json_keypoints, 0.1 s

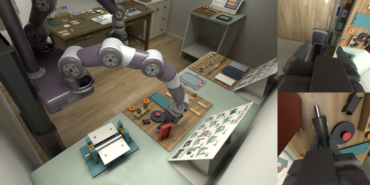R 401 -484 870, -1 22 -98, -1 98 22, 36. L 411 -42 1148, 0 0 -100, 0 -100 0, 94. Base. Camera -170 -767 1679, 53 49 -69, 71 -70 5
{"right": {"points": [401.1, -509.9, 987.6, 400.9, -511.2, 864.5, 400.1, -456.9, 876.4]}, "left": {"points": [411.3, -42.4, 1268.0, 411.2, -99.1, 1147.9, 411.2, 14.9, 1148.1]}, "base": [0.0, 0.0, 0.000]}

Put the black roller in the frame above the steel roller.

{"right": {"points": [401.5, -510.1, 997.7, 401.0, -494.0, 878.4, 400.7, -474.5, 882.7]}, "left": {"points": [411.8, -42.4, 1267.7, 411.8, -99.2, 1147.6, 411.8, 14.8, 1147.9]}}
